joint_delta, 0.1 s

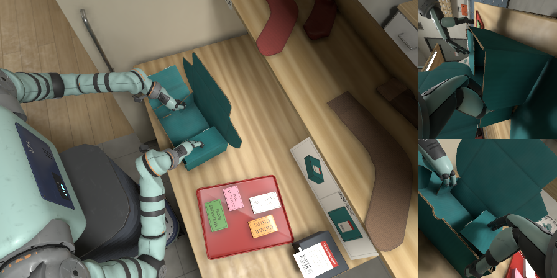R joints 17 14 -46 118 17 -100 81, 395 -26 83, 19 7 -98, 98 7 19, 81, tips 14 -9 103, 18 90 104, 2 93 104. L joints 13 36 -25 104 63 -47 -57, 482 172 58, 68 3 -73, -12 99 -8, 0, tips 9 -34 103, 18 -42 105, 5 -43 105. Torso joints 348. Base. Camera 281 -315 912, 23 33 -92, 85 -53 2

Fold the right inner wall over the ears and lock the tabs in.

R521538496509556517432500t499498500i500500500m501495501 L503498493487505502491500t509466479i497524485m499512493 B500500500
